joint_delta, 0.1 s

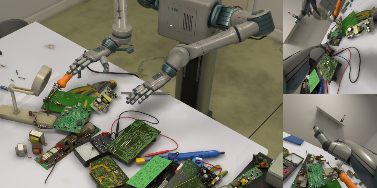R joints 143 9 31 89 57 52 -79, 717 -100 934, 50 -1 -86, 80 -38 47, 63, tips 106 62 57, 26 135 98, 4 143 104, -13 78 120, -33 112 90. L joints 132 43 47 106 -89 -38 38, 614 112 831, 27 11 -96, -77 62 -14, 26, tips 55 -104 74, 27 -140 92, 5 -150 97, -17 -141 92, -40 -121 81. Torso joints 606. Camera 1814 751 2033, -66 -38 -65, -50 86 1

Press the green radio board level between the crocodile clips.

R500500500500500500500499t499501500i500499500m500500500r500500500l500499501 L503503499503502499499501t500500500i500500500l500500500
